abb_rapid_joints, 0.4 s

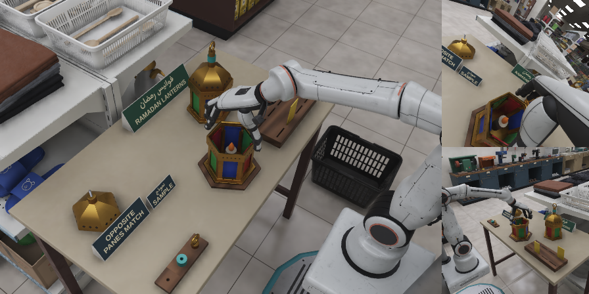R joints 3 -11 120 -6 41 -18, 561 1 156, -1 0 -100, 100 1 -1, 136, tips 21 -22 171, 29 147 177, 6 155 175, -18 153 171, -39 144 147. Torso joints 385. Base. Camera 155 743 1059, 34 -57 -75, -83 -56 5
MoveAbsJ [3.5,-11.4,119.6,-6.3,41.4,-17.5], vmax, fine, tool0;
g_MoveTo 136.3;
Set_thumb [21.1,-22.1,171.1];
Set_index [29.3,147.1,177.3];
Set_middle [5.5,154.8,175.5];
Set_ring [-18.3,153.3,170.6];
Set_little [-38.7,144.1,147.4];
Set_torso [384.5];
Set_base [0.0,0.0,0.0];

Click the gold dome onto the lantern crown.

MoveAbsJ [3.4,-12.3,116.1,-8.3,46.5,-18.3], vmax, fine, tool0;
Set_thumb [22.2,-21.4,172.0];
Set_index [30.3,154.9,173.4];
Set_middle [5.5,154.4,175.1];
Set_ring [-18.2,154.0,170.3];
Set_little [-39.7,151.4,142.7];
Set_base [-0.1,0.0,0.0];
